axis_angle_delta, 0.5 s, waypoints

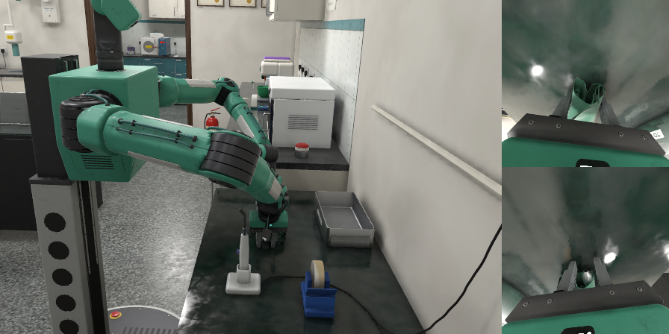R 516 -49 781, -4 35 -94, -100 -10 0, 34. L 518 209 775, 3 -41 -91, 100 9 0, 49. Base. Camera 495 -1203 1421, -3 95 -32, 100 4 3

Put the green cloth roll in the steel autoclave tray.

right position: 0.2 0.4 0.0; gripper: 0.0
left position: -0.1 0.0 -0.2; rotation: 0.95 0.30 0.11 0.3; gripper: 3.9
base: 0.0 0.0 0.0
